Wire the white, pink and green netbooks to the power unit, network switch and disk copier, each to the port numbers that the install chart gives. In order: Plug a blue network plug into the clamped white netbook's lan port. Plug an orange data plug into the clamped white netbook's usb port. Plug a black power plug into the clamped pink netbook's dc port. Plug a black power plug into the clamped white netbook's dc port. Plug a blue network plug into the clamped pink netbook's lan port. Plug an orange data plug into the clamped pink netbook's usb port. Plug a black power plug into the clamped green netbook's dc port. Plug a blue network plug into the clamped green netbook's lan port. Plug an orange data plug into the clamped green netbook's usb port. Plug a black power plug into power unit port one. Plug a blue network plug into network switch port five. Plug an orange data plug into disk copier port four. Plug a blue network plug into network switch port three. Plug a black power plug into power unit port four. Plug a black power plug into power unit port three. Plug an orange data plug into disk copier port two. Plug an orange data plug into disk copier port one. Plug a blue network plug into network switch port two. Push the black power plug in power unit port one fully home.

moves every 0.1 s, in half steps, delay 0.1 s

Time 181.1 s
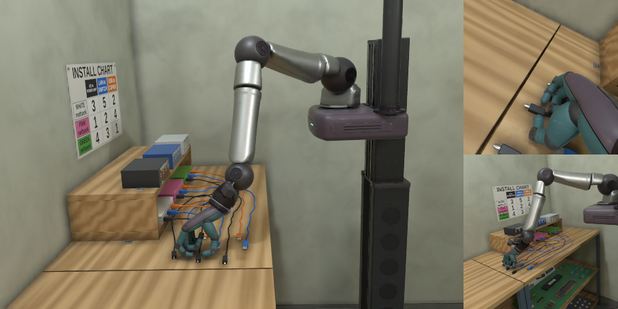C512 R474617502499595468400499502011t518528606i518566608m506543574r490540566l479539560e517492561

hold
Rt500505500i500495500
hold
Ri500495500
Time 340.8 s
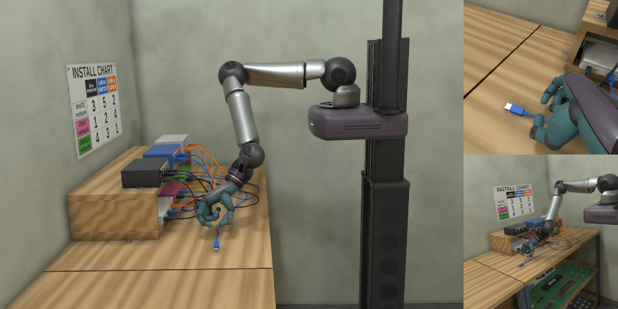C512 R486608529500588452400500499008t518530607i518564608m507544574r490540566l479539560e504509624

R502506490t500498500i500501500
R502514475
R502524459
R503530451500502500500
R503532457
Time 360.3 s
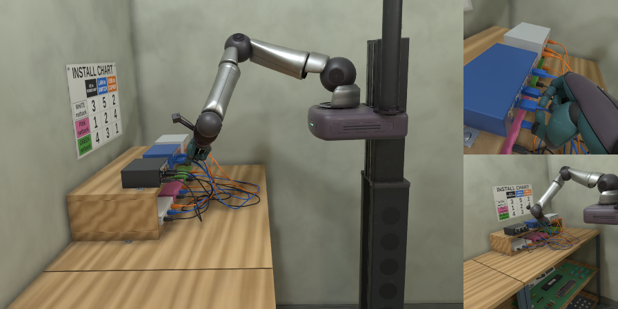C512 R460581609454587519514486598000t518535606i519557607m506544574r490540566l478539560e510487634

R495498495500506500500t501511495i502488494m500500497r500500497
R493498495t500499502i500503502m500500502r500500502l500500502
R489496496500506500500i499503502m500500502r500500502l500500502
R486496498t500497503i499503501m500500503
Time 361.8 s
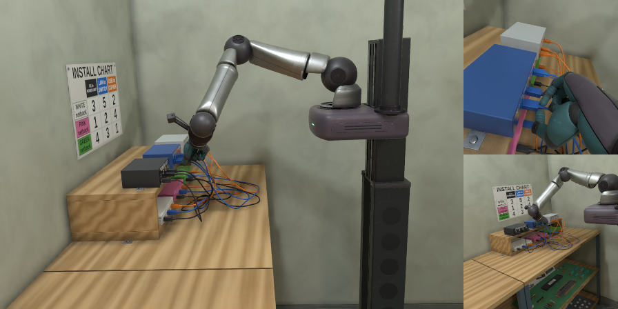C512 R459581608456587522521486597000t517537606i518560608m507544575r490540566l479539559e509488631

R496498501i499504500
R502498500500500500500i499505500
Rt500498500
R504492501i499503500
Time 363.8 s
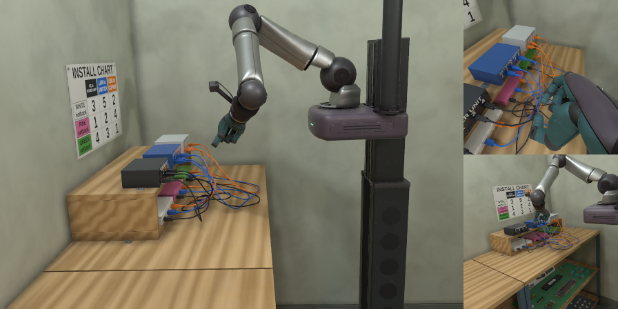C512 R487559569444583507510498600009t517530606i518564608m507544575r490540566l479539559e515466609

R531494455496496503500
R520494471
R510496486498498500500
hold
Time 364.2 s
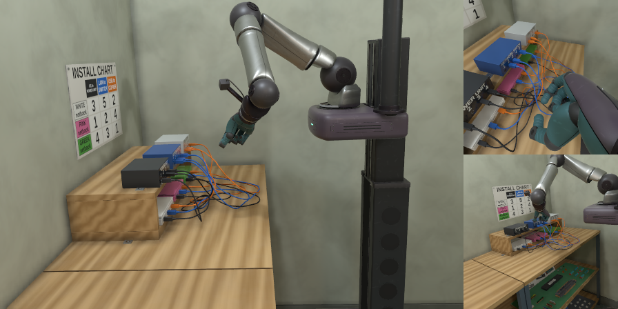C512 R492558561443582504507500600009t517530606i518564608m507544575r490540566l479539559e516465601

hold
hold
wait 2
R498500516498500500500t500501499i500498499m500500499
R493502531t501505498i501495498m500500498r500500498l500500499
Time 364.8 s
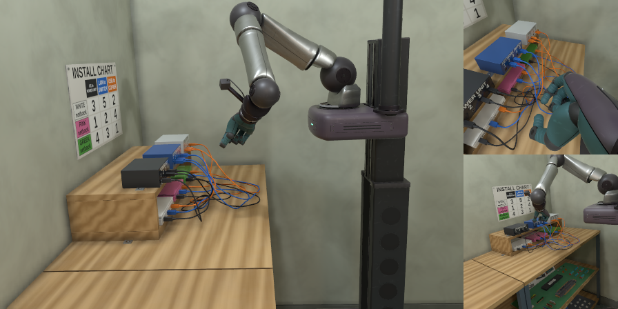C512 R492558561443582504507500600009t517530606i518564608m507544575r490540566l479539559e516465601

R482506553496502499500t500502499i500498499m500500499r499500500l500500501
R474508569493502497500t500500501i500501501m500500501l500500501
R467510588491502495500r500500501
R464512605489502496500e523484598
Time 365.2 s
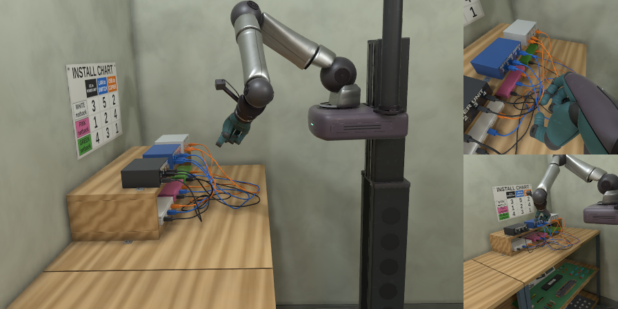C512 R488559569444583502508503600006t518532606i518563607m507544574r490540566l479539560e516464607

R457512616489502496500e529484607
R456512622489504494500e535488608
R454514622489504494500
R454516620489504494500
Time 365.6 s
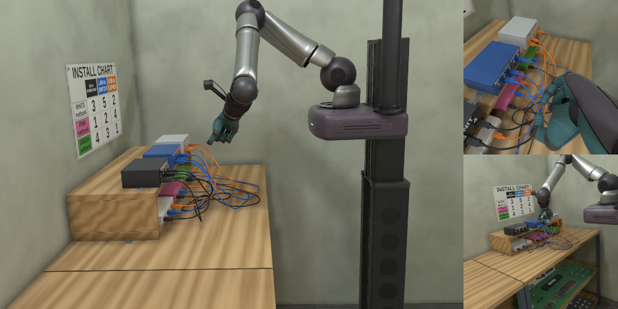C512 R481562588447585498509509599007t518531607i518563608m507544575r490540566l479539560e521461624

R453520613491502495500
R455526602491502495500
R454536584
R458544567496502499500
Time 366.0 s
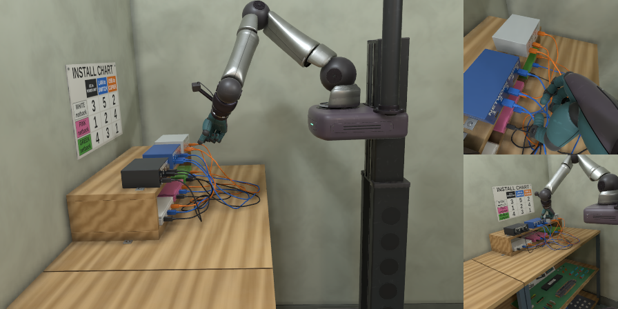C512 R472566606450586494511514598007t518531607i518563608m507544575r490540566l479539560e527460638

R459548551e486540530
R462548540498500498500
R470542527498500500500
R476536516
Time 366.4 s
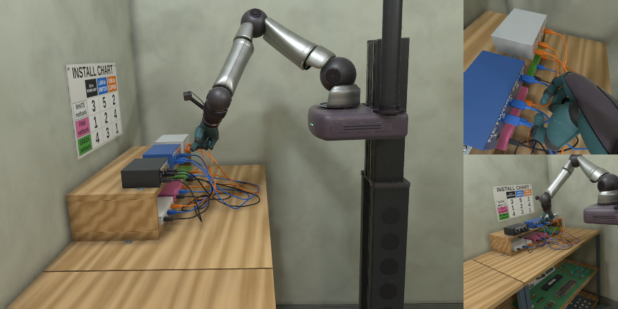C512 R464575615450587492512516598007t518531607i518563608m507544575r490540566l479539560e525468645

R483530505
R486526500500500500500
R488522498
R490520498
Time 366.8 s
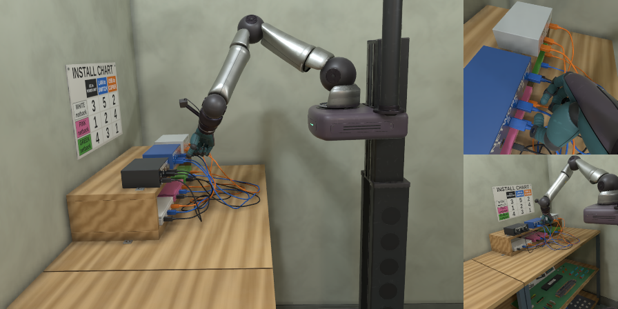C512 R461579616450586492512516598007t518531607i518563608m507544575r490540566l479539560e523471645

hold
R498506500
hold
hold
hold
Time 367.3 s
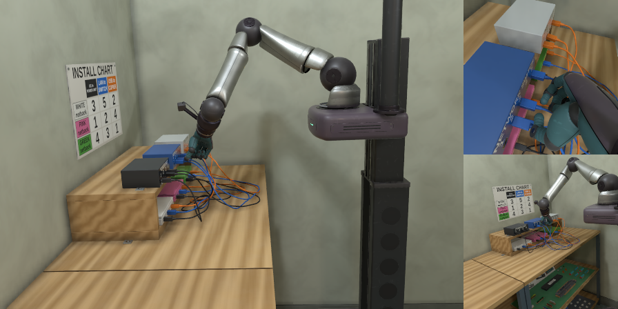C512 R460581616450586492512516598007t518531606i518563608m507544575r490540566l479539560e521473644

R502500502504500499500t500505500i500495500
R502500502508500499500
R500500502510502498500i501495500
R500498500512504498500t500500499i500498499
R500500500510506498500t501507495i502491495m500500497r500500498l500500498
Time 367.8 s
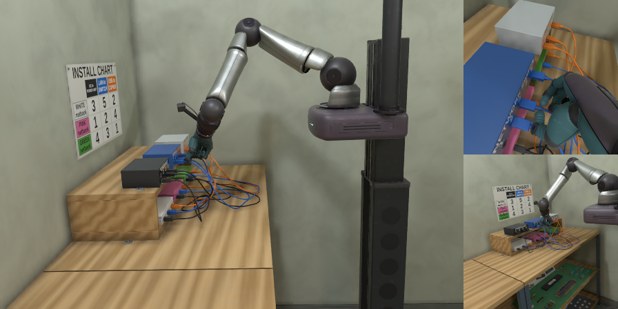C512 R460581616451587495512513598001t518536606i518559608m507544575r490540566l479539560e520473643

R500500500508506499500t502515491i503485490r500500497l501500497
R496500501504506499500t502517490i503484490m500500497r500500497
R492498501502506502500t502513493i503487492m500500497r500500497l501501497
R488498502502506502500t501509496i502490495m500500497r500500497
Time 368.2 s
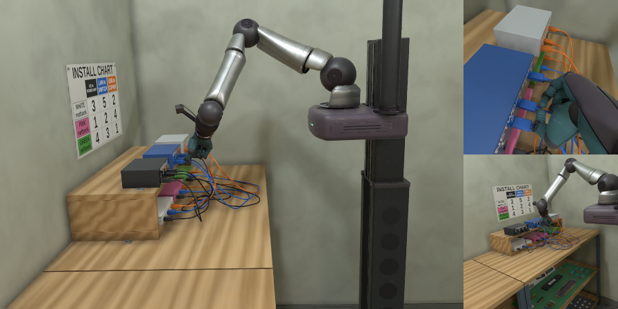C512 R460581616451587501516508598000t518539604i519555606m507544572r490540563l479539557e518474640

R484496502500506502500t501505498i501493497m500500497r500500497l500500498
R480496503500506500500t501502499i500495498m500500497r500500497l500500498
R478496501500504500500t500501500i497496499m500500497l500500498
R482498501500504500500t501501500i499497499m500500497r500501498l500501498
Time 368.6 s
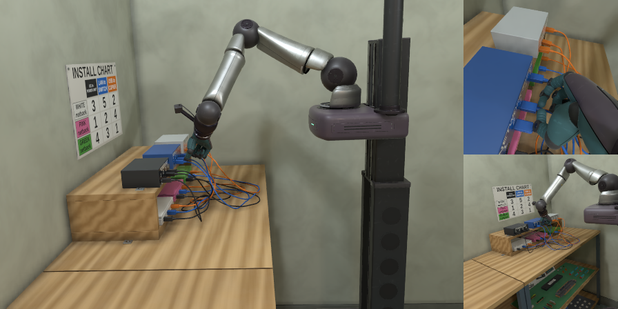C512 R459581616451587503519507598000t517539605i520556607m507544568r490540560l479540554e517475639

Rt501500501i500498500m500501498
R482500501m500500501r499502500l500500501
Rt501499501i500499500m500500503r499501502
Rm500499504r500500503l500499502
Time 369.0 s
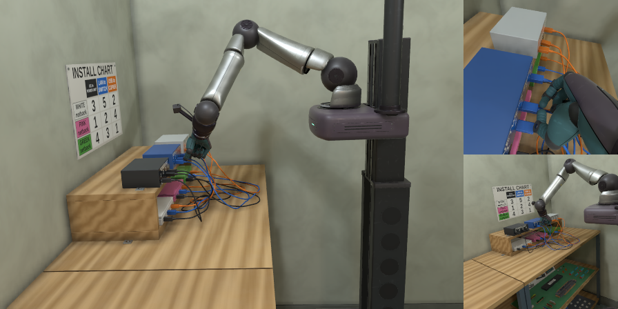C512 R459581616452587504521507597000t516538605i519556607m507544565r490541558l479541553e517476638

Rr500499503l501499502
R488500502t501499501m500500501r500500501l500500501
R498498500t500500501i500499500m500500498r500500498l500501499
R502498500t500497500i500502500r500500498
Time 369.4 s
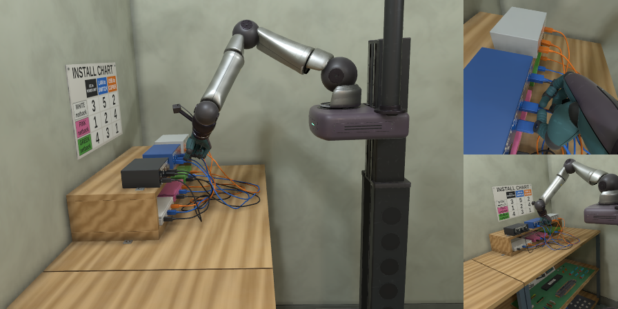C512 R459581616452587504521507597000t516539604i519557606m507543569r490541561l479540555e517476638

Rt500495502i499504500m500500498r500500498
R504492499t500491501i499508501m500500501r500500501l500499501
R506480501t501489502i499509501m500499503r500500503l500500502
R516468500t502489502i499506501m499500506r500500504l500500503
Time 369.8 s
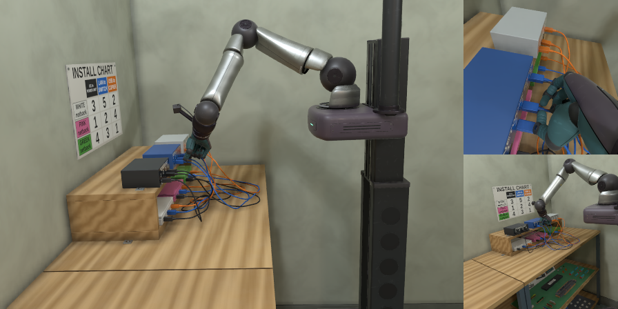C512 R459581616451587504521507597002t516535605i518561607m507543567r490541559l478540554e517475638

R532464499t501496501i499502500e520472511
R550466484500498500500t501501500m500501504r500500502
R563470462i500499500r500500502l501500501
R554478431502496500500
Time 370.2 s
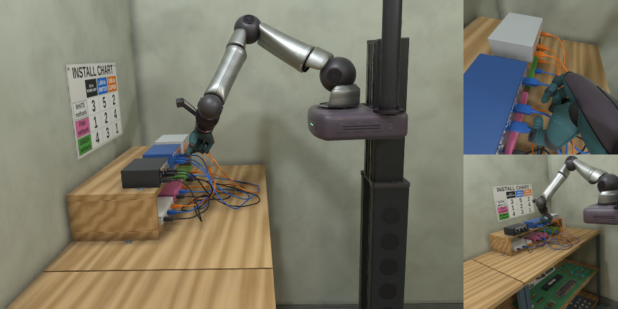C512 R463576616451587504521507598013t517527606i517566607m506543573r490541563l478540557e520470640

R531484396504494499500r500500502l500500501
R507490373506492499500r500499501l500499501
R495492361504492499500e454530410
R492492360504490499500e457534405
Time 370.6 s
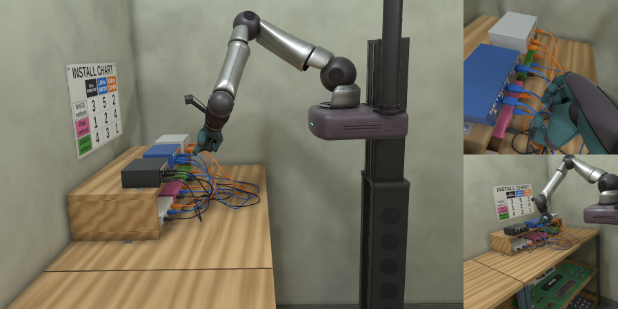C512 R470573601451587504518506598011t518528606i517566607m507544574r490541566l478540558e517469631

R492492360504490499500l501500501e463536403
R492492360504490499500e468536396
R492492360504492499500e473536393
R487494364504492499500e480538394
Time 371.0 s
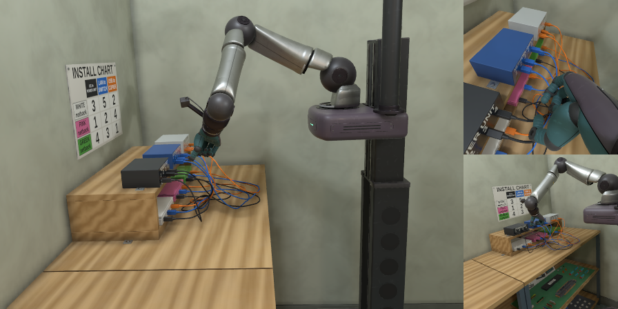C512 R468571577452587503512503599011t518528606i517566607m507544574r490540566l479539559e511475615

R480498374504492499500e484542397
R464506400502492502500
R448516439
R444522476
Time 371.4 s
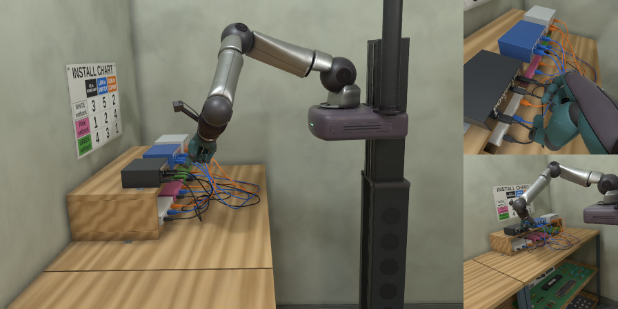C512 R465571555452588503508500600011t518528606i517566607m507544574r490540566l479539559e508481597

R451520497
R468514503
hold
hold
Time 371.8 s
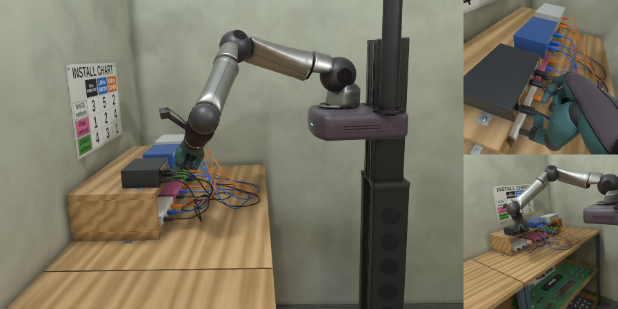C512 R456575552452587503507500600011t518528606i517566607m507544574r490540566l479539559e507486593

R501498504500500500500
hold
hold
R498506502500498500500
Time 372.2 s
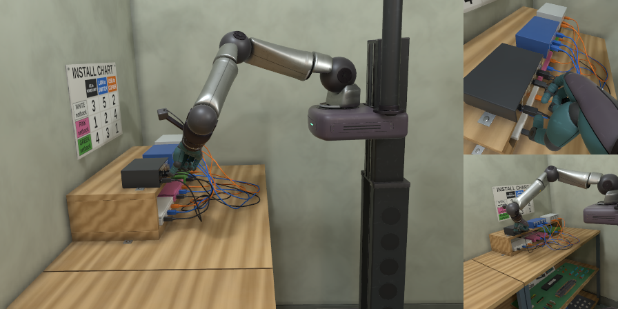C512 R455575552452587503507500600011t518528606i517566607m507544574r490540566l479539559e507487593

R492516503500496500500
R489524506500494500500
R489526506500494500500
R489524506500494500500
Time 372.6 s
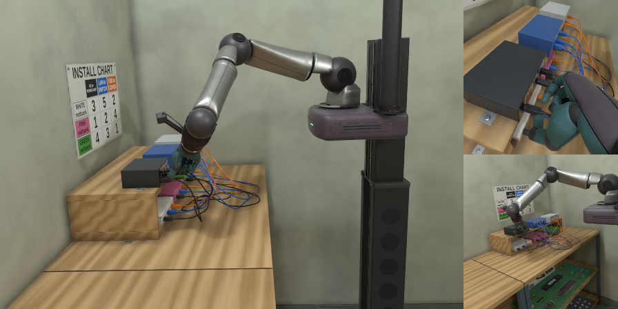C512 R454578552452588502505500600011t518528606i517566607m507544574r490540566l479539559e506488593

R491522505500494500500
R494514503
R498506502
hold
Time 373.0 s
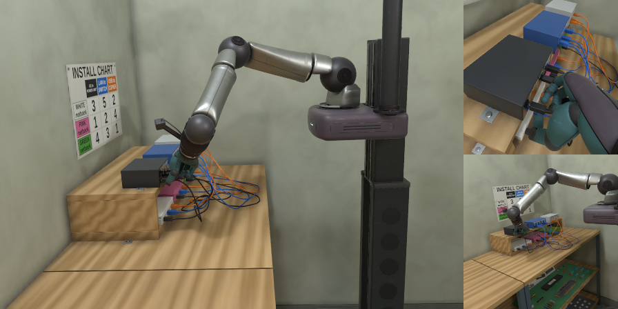C512 R452582552452588501502500600011t518528606i517566607m507544574r490540566l479539559e506491593

hold
Rt500505500i501495500
hold
hold
Ri500495500
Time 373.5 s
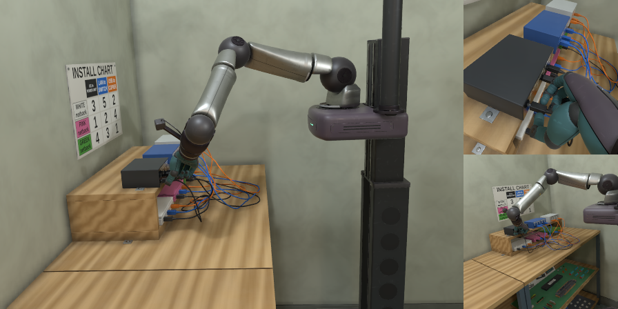C512 R452582552452588501502500600004t518533606i518561607m507544574r490540566l479539559e506491593

Rt500501500
Rt500502500i500495500
Rt500499500i500499500
Rt501509495i502490494m500500499r500500499l500500499
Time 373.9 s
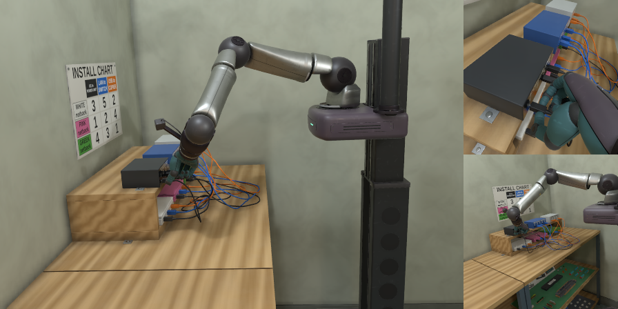C512 R452582552452588501502500600002t518534606i518558608m507544574r490540566l479539559e506491593

Rt503521487i505481486m500500497r500500497l500500497
Rt504529479i506475478
Rt504528479m500500497r500500497l501500497
Rt504529478i507473478m500500497r500500497l501501498
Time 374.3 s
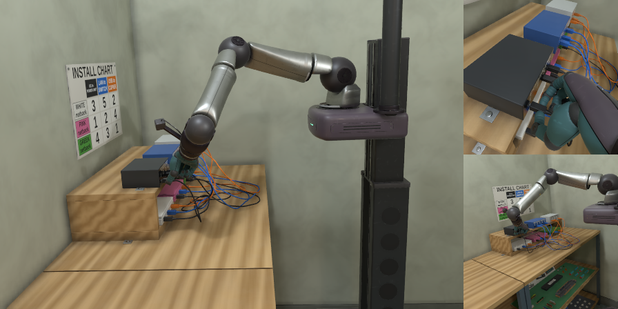C512 R452582552452588501502500600001t518535606i519557607m507544571r490540563l479540557e506491593

Rm500500497l501501498
Rt504529477m500500497r500500497l500500498
hold
Ri507472477m500500497r500501497l500500498
hold
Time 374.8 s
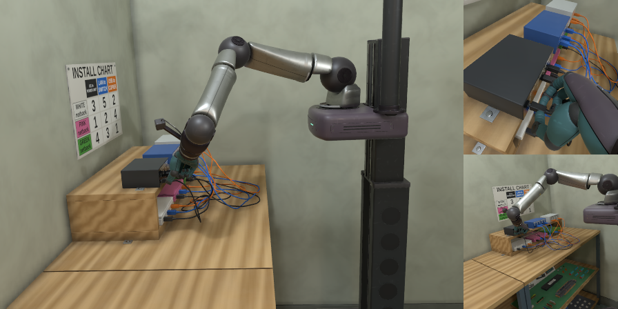C512 R452582552452588501502500600000t518536607i518558608m507544567r490540559l479540554e506491593

R500498502500504500500i507472476m500500497l500501498
R498498502500508500500
R496498501500510500500m500501498r499501499
R494498501498512500500
R492498499498512500500
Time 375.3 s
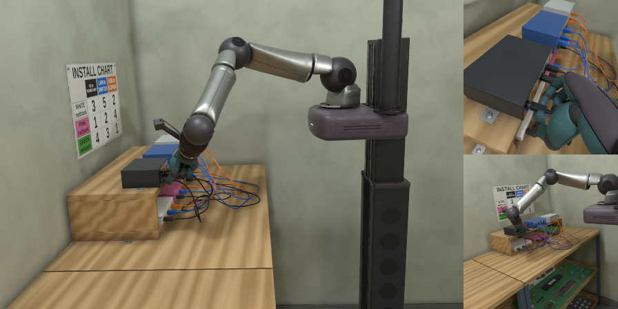C512 R452582552452588502505500600000t517536607i518558608m507544563r490541557l478541552e505491592

R492498501500512502500r500501499l500501499
R490496502500510502500
R490496502500510502500
R488496502500510500500
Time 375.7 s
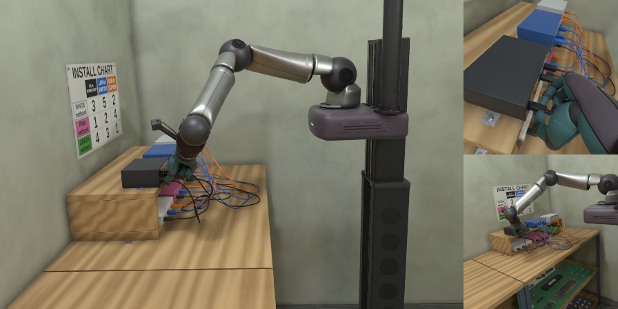C512 R451582552452588506511500599000t517536606i518558608m507545563r490542556l478542551e505493590

R488496500500508500500
R488496500500506500500
R486496500498506502500
Rt507526479r500501500
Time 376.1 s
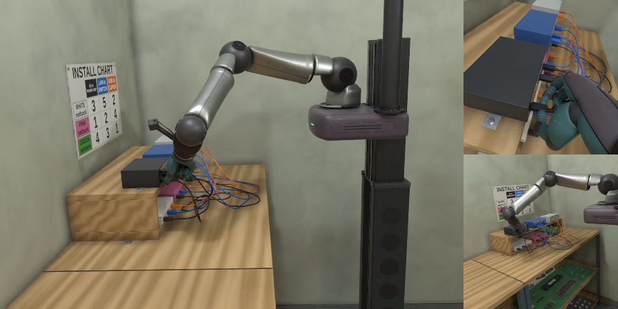C512 R451581552453588508516500599000t515537606i518560608m507545563r490542556l478542551e505495589

R486496502
hold
R486496502500500500500
hold
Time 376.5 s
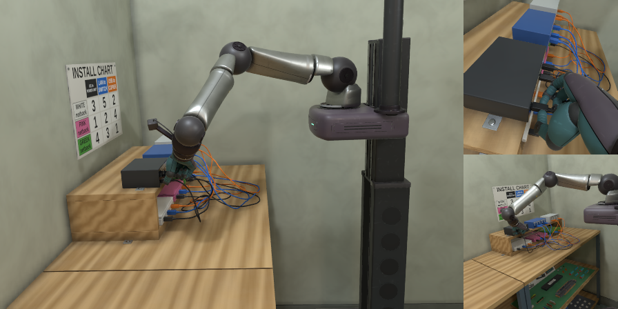C512 R451581552452587509518500598000t515538605i518560608m507545563r490543556l478542551e505495588

hold
hold
R494498501t504516490i504481489
R500498500t500502499i500498499
R502498500t500498500i500502500
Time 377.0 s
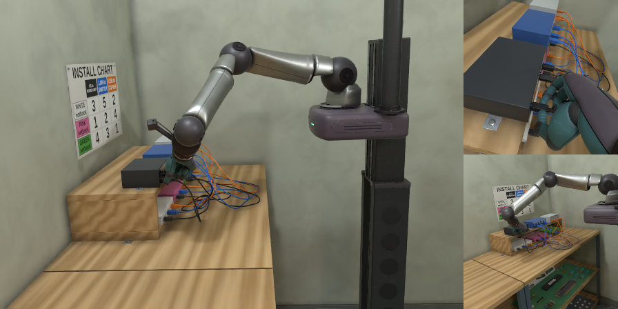C512 R451581552452588509519500598000t514538605i518560609m507545563r490543556l478542551e505495588

R502496500t500496500i499504500
R506488501t501490502i499507500m500499502r500499502l500499501
R510476500t502491502i499507499m500499506l500498504
R516460500t502495501i500502499m500498507r500498506l501497504
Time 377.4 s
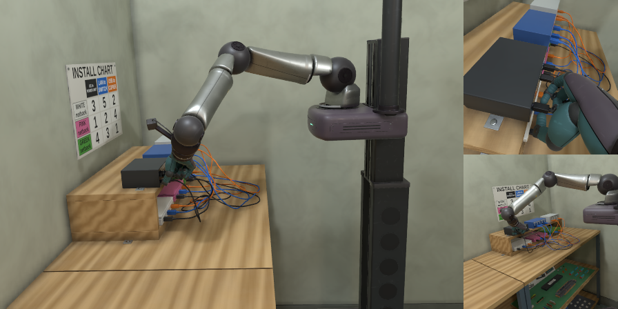C512 R450581552452587509518500598009t515531606i517566609m507544564r490542557l478541551e505495588

R524450498t502499500m500499507r500499504l501499505
R542438494m499500505
R561434491500498502500i500499500m499501504r500500502l500500503
R580432484501494506500r500500502l500499502
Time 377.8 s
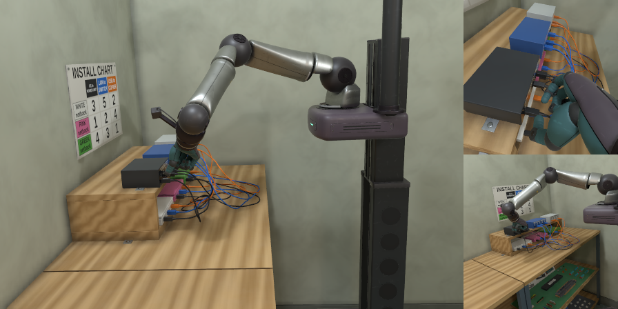C512 R455572551452587509518500598011t517528607i517566608m506543572r490541562l479540557e506489590

R590438478502488510500r500500502l500500502
R587452476502486512500r500500502e518454499
R578466478502486512500r500500502l501500501
R560478481502488512500
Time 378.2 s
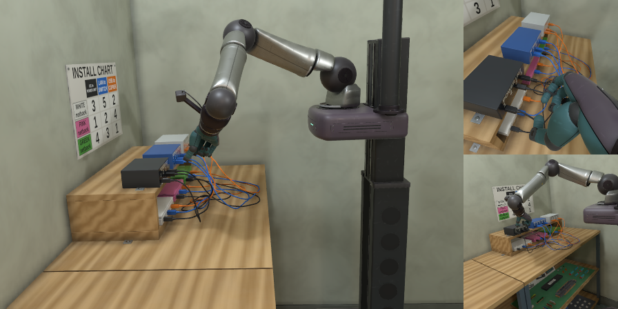C512 R469563547447585506512500599011t517528606i517566608m506543574r490541564l478539559e510479591

R543486487501492508500r500499501e514476484
R525490492e512482486
hold
hold
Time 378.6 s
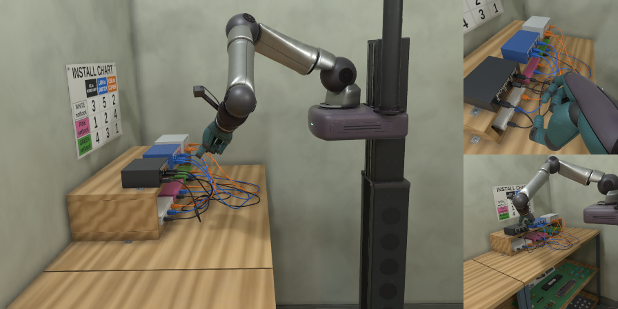C512 R476560544443582504507500600011t517528606i517566608m506543574r490540566l479539559e512474589

hold
hold
R512492502t499489501i498511500
R524482500t498481509i498518509
R538472500t497483508i498516508e517468493
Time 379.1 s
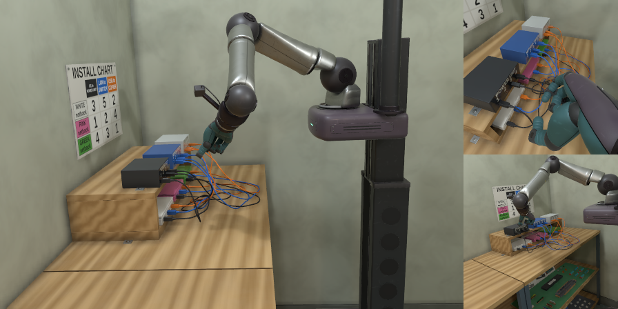C512 R476560544443582504507500600020t516523608i516572609m506544574r490540566l479539559e513474589

R548466499t498490506e528454488
R552462498e530452487
R554462498e527458492
R552462498500500500500t501500500e529458491
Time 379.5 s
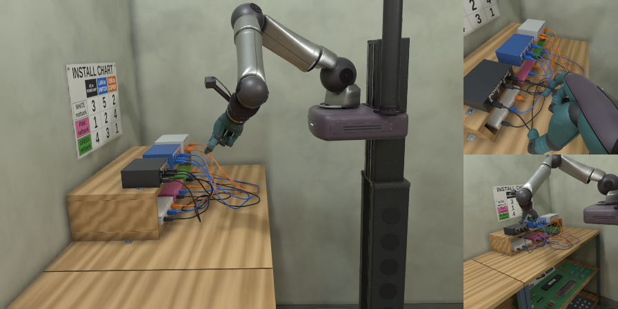C512 R484554544443582504507500600040t514509615i515584616m506544574r490540566l479539559e516468588

R550464498e534454487
R542470500e532462487
R532476499
R520486501
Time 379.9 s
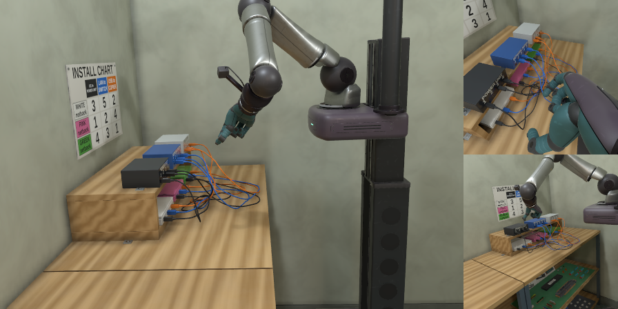C512 R491549543443582504507500600040t515509615i515584616m506544574r490540566l479539559e522460586

hold
hold
hold
hold
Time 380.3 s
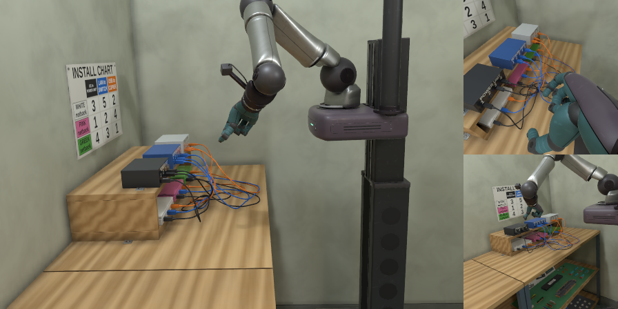C512 R493548543443582504507500600040t515509615i515584616m506544574r490540566l479539559e523459586

hold
hold
hold
hold
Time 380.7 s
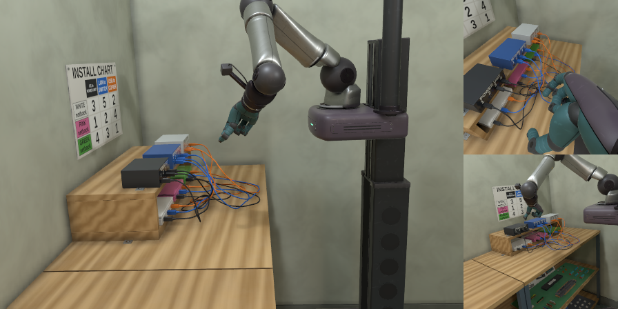C512 R493548543443582504507500600040t515509615i515584616m506544574r490540566l479539559e523459586

hold
hold
hold
hold
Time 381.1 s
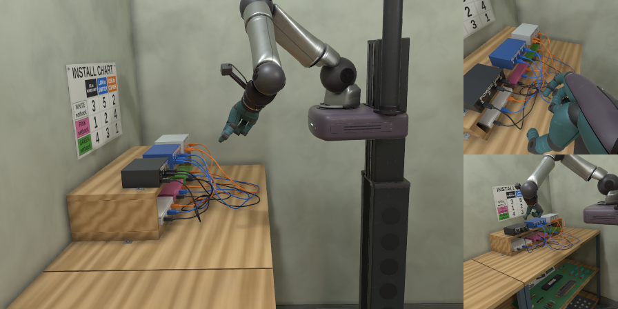C512 R493548543443582504507500600040t515509615i515584616m506544574r490540566l479539559e523459586

done
